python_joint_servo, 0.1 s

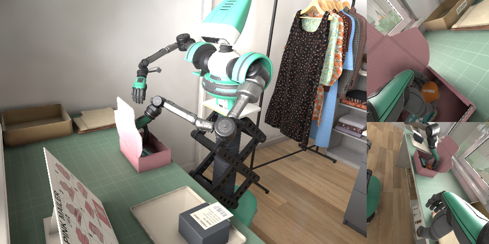R joints 63 113 -75 122 126 -45 -59, 341 -386 900, -1 0 -100, 64 77 0, 51, tips 15 14 125, 21 80 125, 4 80 125, -12 80 122, -27 82 109. L joints 48 15 -57 97 18 -78 43, 522 -40 827, 1 -1 -100, -96 29 -1, 48, tips 15 -21 124, 21 -84 126, 4 -82 124, -13 -81 121, -27 -82 110. Torso joints 240. Base. Camera 991 1095 1440, -50 -77 -39, -85 53 3
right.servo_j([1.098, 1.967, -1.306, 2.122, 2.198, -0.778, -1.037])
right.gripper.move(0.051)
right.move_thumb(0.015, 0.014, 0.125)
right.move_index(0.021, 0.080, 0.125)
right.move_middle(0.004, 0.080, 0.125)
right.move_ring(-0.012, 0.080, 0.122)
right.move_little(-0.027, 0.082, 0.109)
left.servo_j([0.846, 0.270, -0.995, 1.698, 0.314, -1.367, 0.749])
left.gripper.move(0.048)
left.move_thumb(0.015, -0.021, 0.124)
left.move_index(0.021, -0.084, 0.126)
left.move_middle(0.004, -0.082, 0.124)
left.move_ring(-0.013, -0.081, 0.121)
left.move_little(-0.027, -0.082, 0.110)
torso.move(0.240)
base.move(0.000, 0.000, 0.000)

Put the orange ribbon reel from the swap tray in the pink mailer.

right.move_index(0.022, 0.080, 0.125)
left.servo_j([0.901, 0.274, -0.940, 1.808, 0.371, -1.523, 0.749])
left.gripper.move(0.033)
left.move_thumb(0.018, -0.054, 0.113)
left.move_index(0.020, -0.053, 0.120)
left.move_middle(0.005, -0.070, 0.123)
left.move_ring(-0.013, -0.075, 0.121)
left.move_little(-0.027, -0.077, 0.109)
